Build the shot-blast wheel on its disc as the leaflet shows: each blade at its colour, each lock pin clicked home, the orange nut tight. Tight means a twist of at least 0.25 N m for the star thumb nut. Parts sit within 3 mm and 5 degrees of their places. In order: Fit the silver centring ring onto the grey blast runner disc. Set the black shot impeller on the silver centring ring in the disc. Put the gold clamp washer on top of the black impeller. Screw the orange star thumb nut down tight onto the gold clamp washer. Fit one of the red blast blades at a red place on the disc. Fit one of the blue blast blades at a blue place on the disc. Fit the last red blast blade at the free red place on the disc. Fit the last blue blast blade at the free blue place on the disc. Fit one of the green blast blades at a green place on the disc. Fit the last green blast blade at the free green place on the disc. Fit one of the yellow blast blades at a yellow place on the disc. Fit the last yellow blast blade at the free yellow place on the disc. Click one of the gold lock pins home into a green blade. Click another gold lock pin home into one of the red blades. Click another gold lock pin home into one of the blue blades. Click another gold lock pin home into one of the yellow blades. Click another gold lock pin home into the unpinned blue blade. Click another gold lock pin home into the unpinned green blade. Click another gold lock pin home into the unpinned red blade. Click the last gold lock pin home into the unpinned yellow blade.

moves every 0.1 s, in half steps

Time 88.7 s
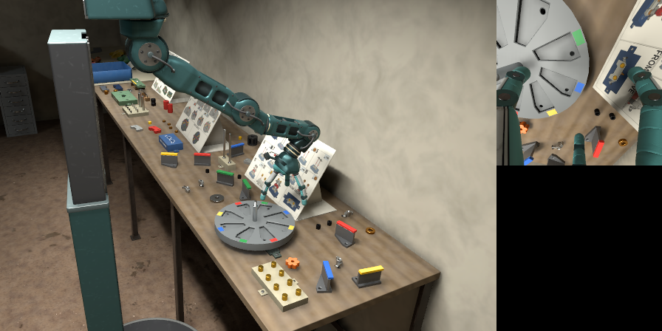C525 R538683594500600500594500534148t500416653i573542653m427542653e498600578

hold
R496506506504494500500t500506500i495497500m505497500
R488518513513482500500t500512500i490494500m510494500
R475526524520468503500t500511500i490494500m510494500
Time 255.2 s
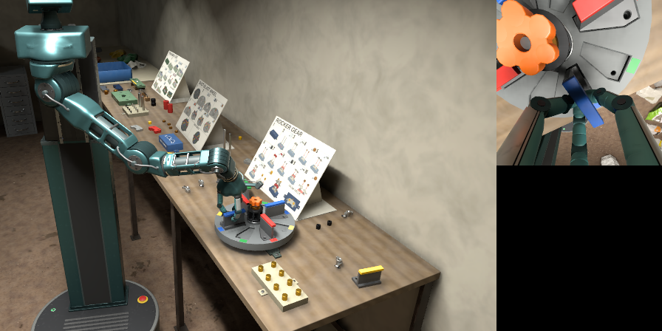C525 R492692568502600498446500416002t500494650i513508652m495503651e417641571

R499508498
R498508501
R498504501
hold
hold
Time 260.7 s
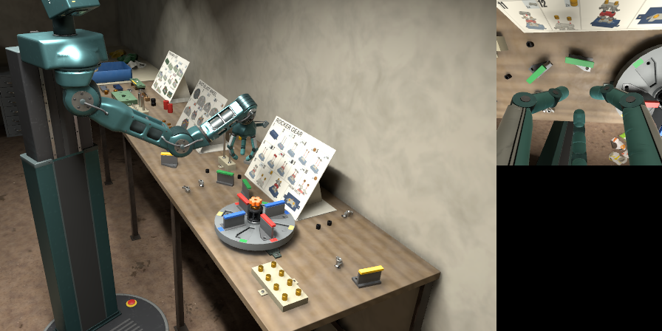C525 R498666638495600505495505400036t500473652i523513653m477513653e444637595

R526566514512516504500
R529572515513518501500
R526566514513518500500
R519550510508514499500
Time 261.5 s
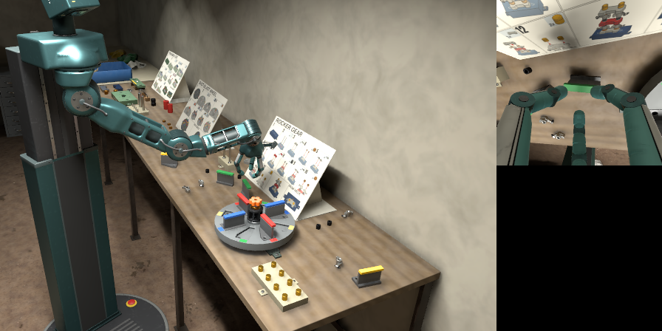C525 R506685642494598518477516404040t500471652i524514653m475514653e444639593

R500518500501498497500
R501540502
R500552500
R502552499
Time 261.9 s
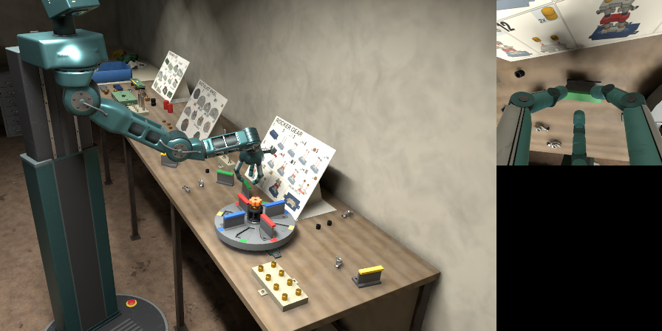C525 R506694642495598518478517404040t500471652i524514653m475514653e443640592

R500548500
R500542500
R495532498
R490524497
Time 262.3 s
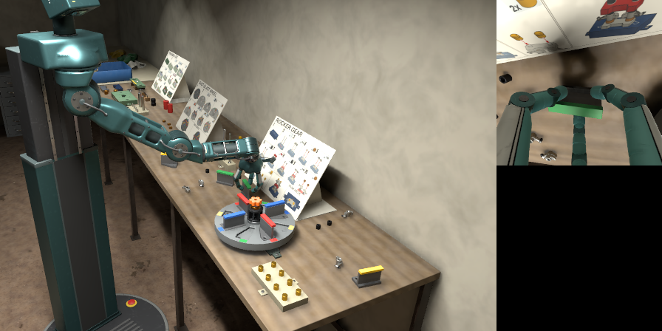C525 R505703642495598518478517404040t500471652i524514653m475514653e443639592

hold
R498502501
hold
hold
Rt500505500i495497500m505497500
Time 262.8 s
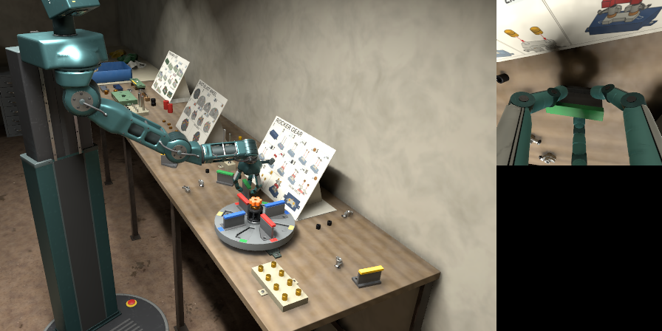C525 R505704642495598518478517404040t500472652i524514653m475514653e442641592

hold
R499500498t500505500m505497500
Rt500505500i495497500m505497500
Rt500505500i495497500m505497500
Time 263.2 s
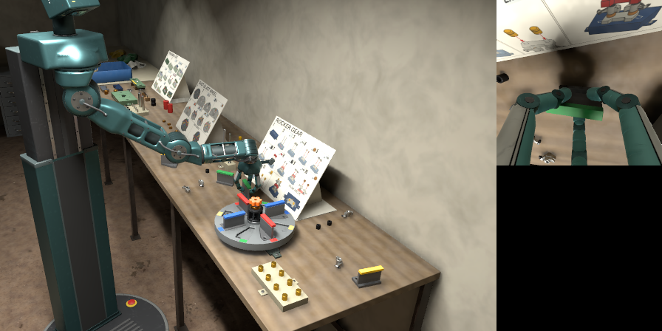C525 R505704642495598518478517404027t500478653i519511653m481511653e442641592

Rt500505500i495497500m505497500
Rt500505500i495497500m505497500
Rt500506500i495497500m503498500
Rt500506499i495497499m501500499
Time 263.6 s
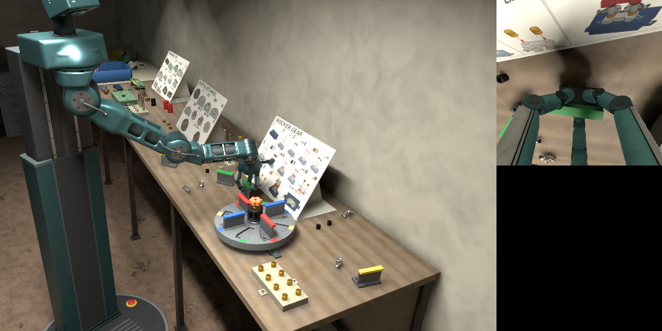C525 R505704642495598518478517404016t500483654i512507653m485509654e442641592

Rt500507499i495497500
Rt500507499i495497500
Rt500507499i496497500
Rt500507499i495497499
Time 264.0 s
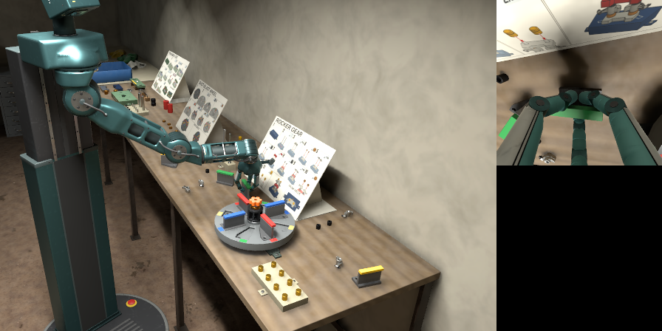C525 R505704642495598518478517404010t500488653i507504653m483510653e442641592

Rt500507499
Rt500506497i495497497m507496497
Rt500514492i484491489m518489490
Rt500522486i475485479m528484481
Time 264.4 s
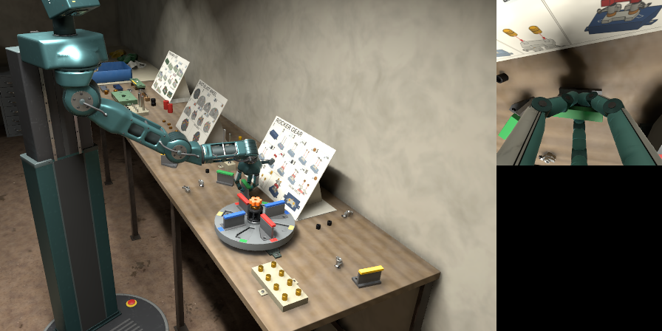C525 R505704642495598518478517404005t500491653i504503652m484509653e442641592

Rt500522486i475486479m528484481
R500486500t500522485i475485478m529483479
R502464499t500523484i474485477m530483478
R502436499501500502500
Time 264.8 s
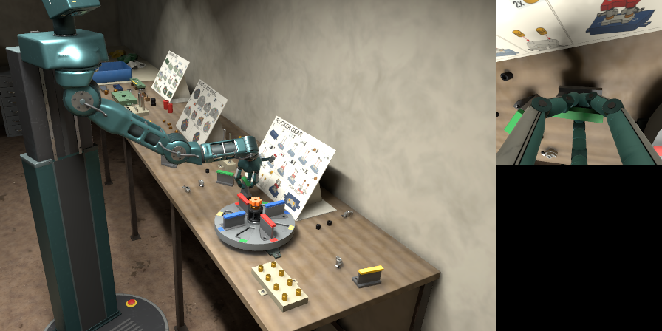C525 R505699642494598518478516404002t500492652i503502651m485509652e442642592

R499408498t500522485
R498396484500502500500
R496398456499506503500
R496412427498508507500
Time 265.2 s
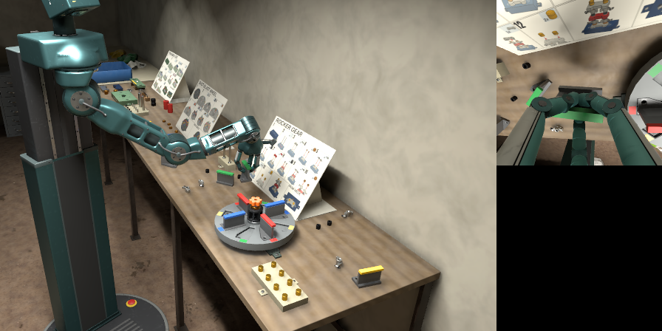C525 R504681637494598518476516404002t500492652i503502651m485509652e442641590

R497430405499510509500
R496448393497514510500
R494460387497516510500
R493468383497516510500
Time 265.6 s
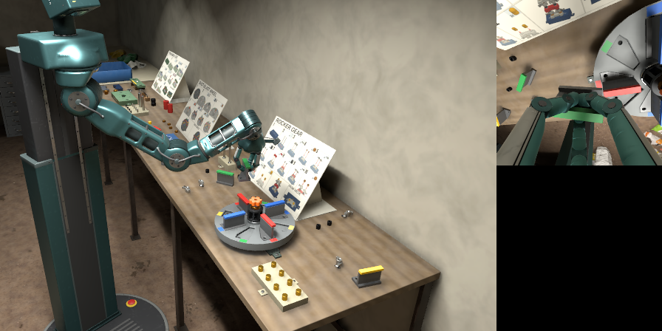C525 R504668612489598517464512408002t500492652i503502651m485509652e444642579

R493474383496518508500
R494480381498520505500
R496484380500520504500
R496488380499522503500
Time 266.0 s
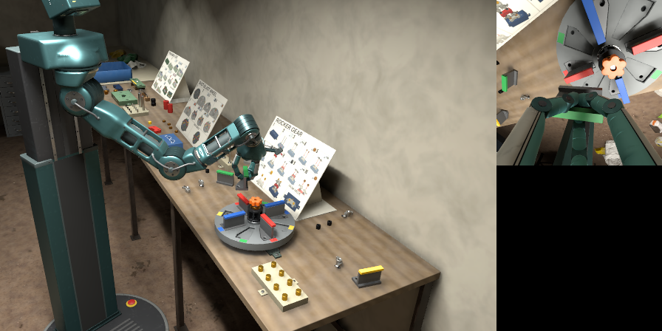C525 R503664586489598518450510414002t500492652i503502651m485509652e444643566

R494492381498524501500
R497504384498528501500
R502516386499530498500
R511538408500528496500
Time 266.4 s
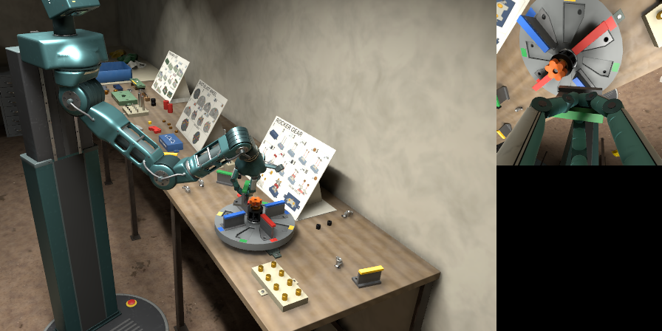C525 R504667560494598520433510427002t500492652i503502651m485509652e441645553

R519568444502524495500
R517582477500518496500
R509576495
R503562503
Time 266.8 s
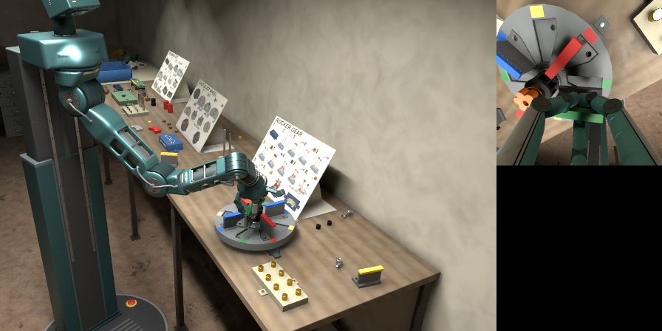C525 R507684555498598521426512434002t500492652i503502651m485509652e436650550

R499550503
R498532501
R498514501
hold
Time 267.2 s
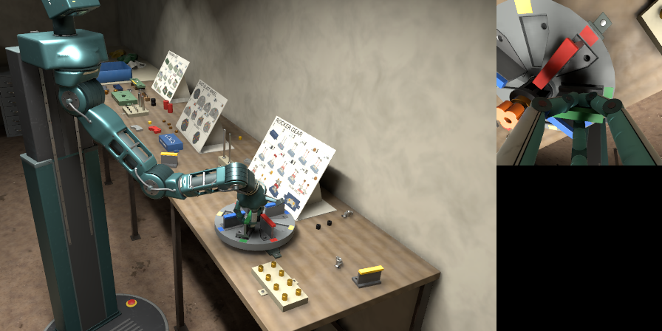C525 R507690556498598521426513434002t500492652i503502651m485509652e434652551

hold
hold
hold
R499502498501502502500
R499508496501504504500
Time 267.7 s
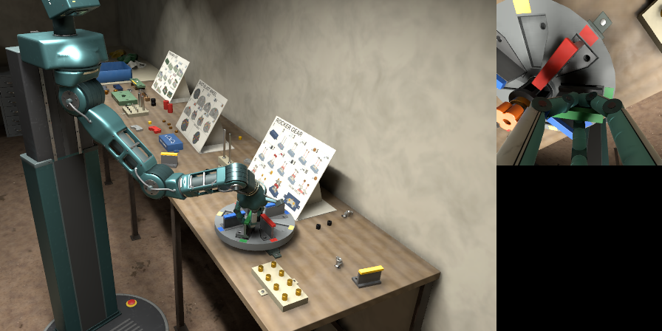C525 R507691556498598521425512435002t500492652i503502651m485509652e434652551

R499510498501504502500
R500508500
R500508500
R500508500
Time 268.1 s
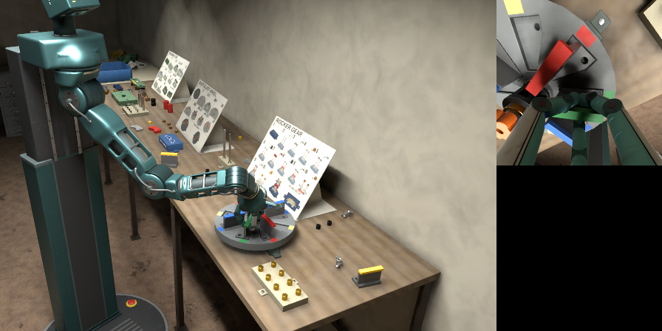C525 R507693555497598521424512436002t500492652i503502651m485509652e433653551

hold
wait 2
R498500501t500519487i477487480m527485481
R498498501t500504495i493496492m514492491
Rt500488500i512507500m498501499
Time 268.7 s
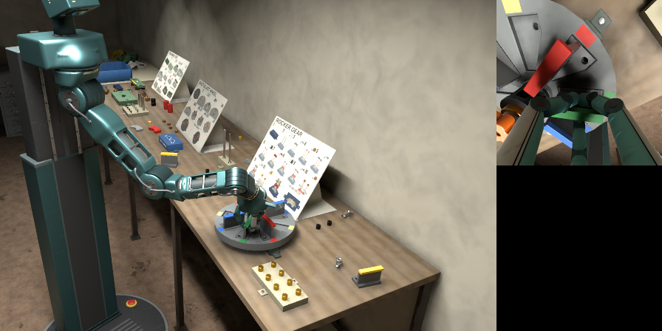C525 R507694555497598521424512436004t500491651i504503650m485509652e433653551

R500496500t500482501i519511502m492505500
R499494498t500484502i519511503m491505501
Rt500491501
R500498500i504502501m498501501
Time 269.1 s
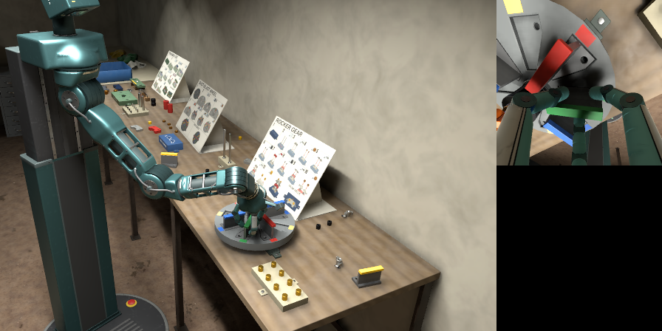C525 R507693555498598521424512436037t500474652i523513652m477513653e433653551

R500496500
R504480499501500502500m501500500
R507460497
R506434498
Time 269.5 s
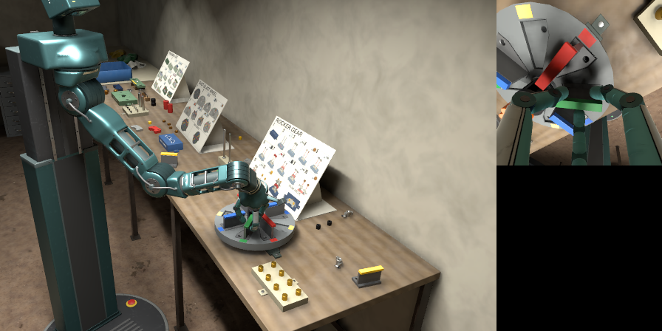C525 R508687555497598521424511436036t500473652i523513653m477513653e435651550

R498418507498496501500t500501500
R492418541496482500500
R485432580492468501500
R482458605489458500500
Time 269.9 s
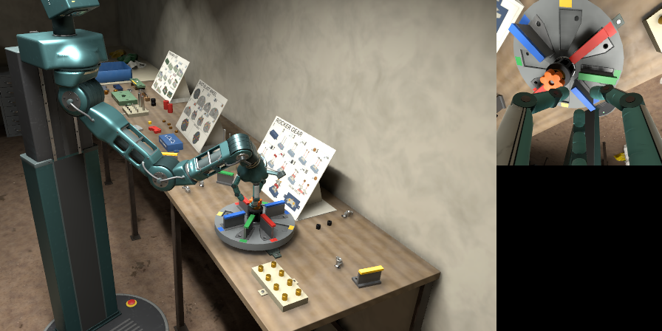C525 R506672563495598517433509426036t500474652i523513653m477513653e440647554

R478482619487452500500
R477498622489452500500
R477506620491452499500
R474512619490454497500
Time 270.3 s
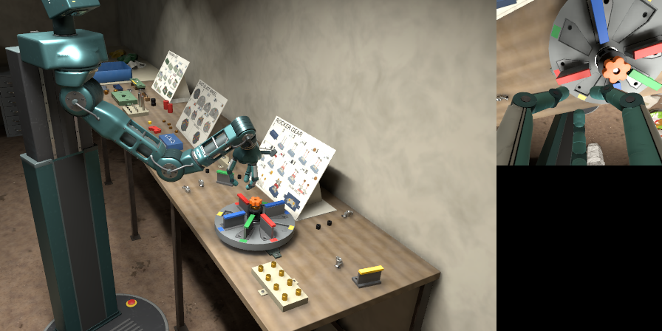C525 R500671593492600504468502405036t500474652i523513653m477513653e442647569

R473514617492456496500
R473518617492456496500
R474520619493456494500
R473520617493458494500
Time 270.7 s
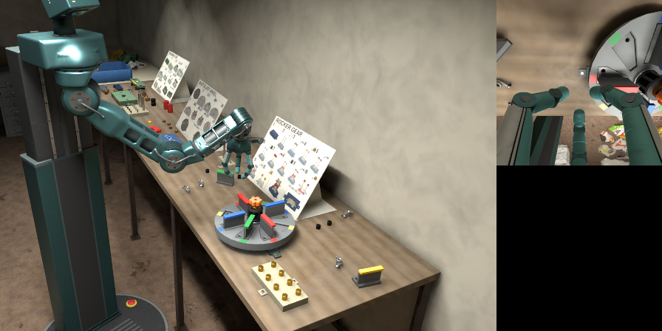C525 R494675618496600496502496400036t500474652i523513653m477513653e440646585

R471520616495458493500
R469520616495460491500
R467522617495460491500
R468522614496462489500
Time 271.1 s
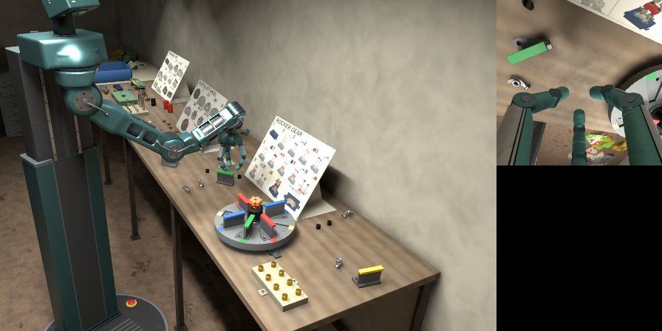C525 R487679641503600491528491405036t500474652i523513653m477513653e436644600

R467522611498462488500
R466520603498464490500
R470516592498470490500
R477514570499478492500
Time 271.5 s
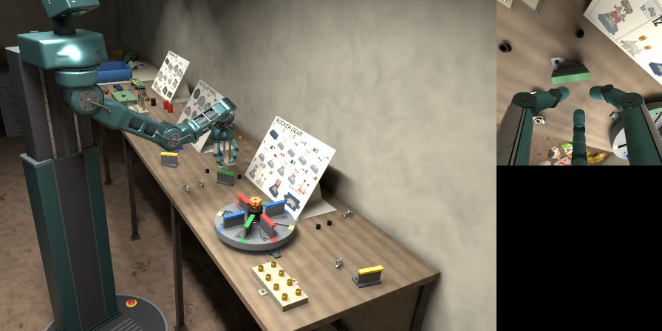C525 R479684666514599491553484417036t500474652i523513653m477513653e432639613

R482510549500482494500
R490504525
R496500508
R500500500502500499500
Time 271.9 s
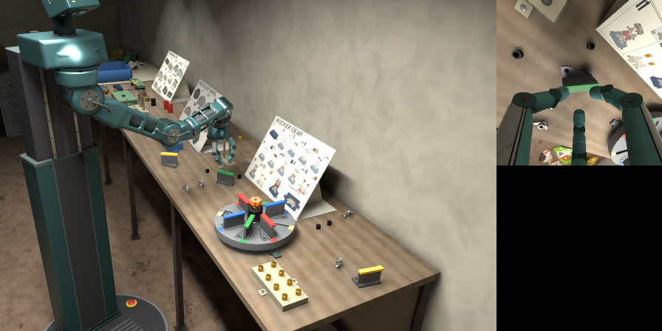C525 R478685670517598492558483420036t500474652i523513653m477513653e430637617

hold
R499504498t500498500i502501500m498501500
R502528499
R502554499502498499500t500498500
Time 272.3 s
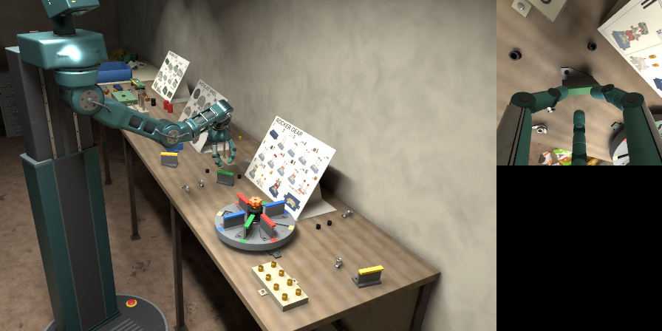C525 R478690670517598492558483420039t500472652i524514653m476514653e430638617

R502564499
R500562500
R501552502
R501538504
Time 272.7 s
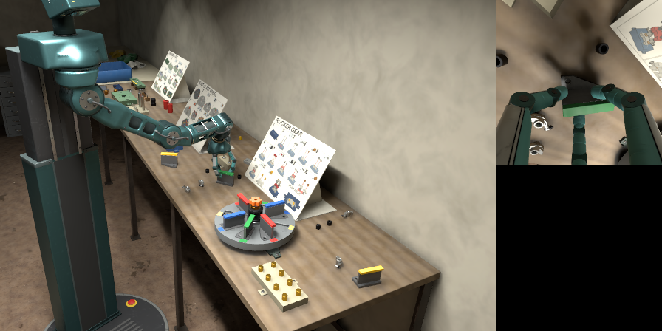C525 R478702671517598493558484420040t500472652i525514653m475514653e429639616

R501520502
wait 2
R500498500
Rt500503500i497498500m503498500
Rt500505500i495497500m505497500
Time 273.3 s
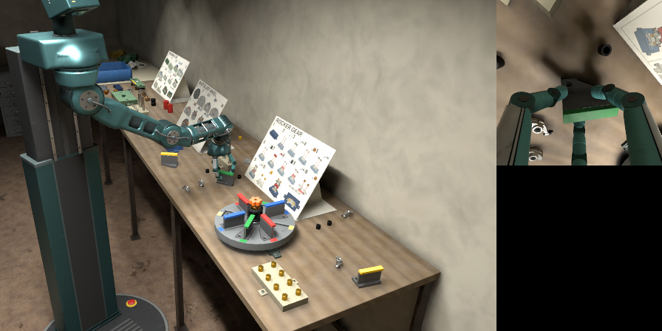C525 R478704671518598493558484420039t500472652i524514653m476514653e430638617

hold
Rt500505500i495497500m505497500
Rt500505500i495497500m505497500
Rt500505500i495497500m505497500
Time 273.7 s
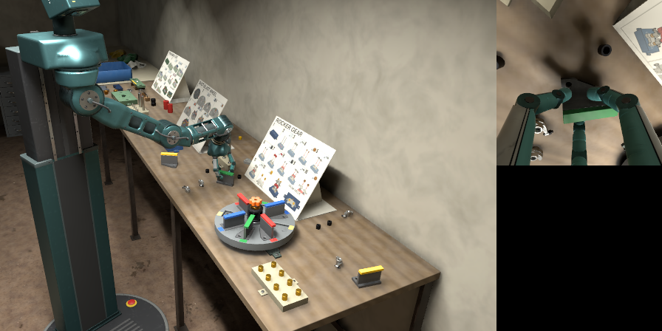C525 R478704671518598493558484420025t500479652i518510653m482510653e430638617

Rt500505500i495497499m505497499
Rt500505500i495497499m505497499
Rt500505500i495497500m505497500
Rt500505500m501500500
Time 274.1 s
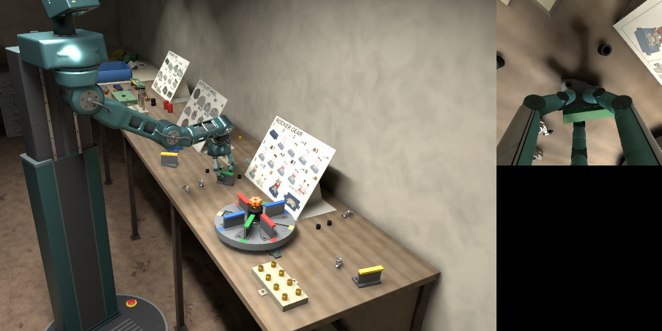C525 R478704671517598493558484420013t500485652i512507652m486508653e430638617

Rt500505500i496498500
Rt500505500i499500500
Rt500505499m500500499
Rt500506499
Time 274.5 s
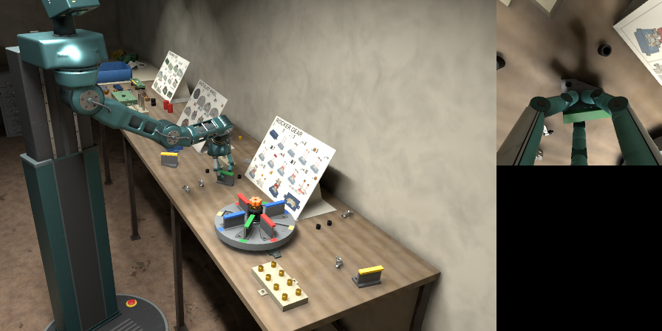C525 R478704671518598493558484420010t500490653i511506653m485509653e430638617

Rt500505498i494496497m507496497
Rt500513493i483490489m519489490
Rt500520486i474485480m528484480
Ri477487482m528484480
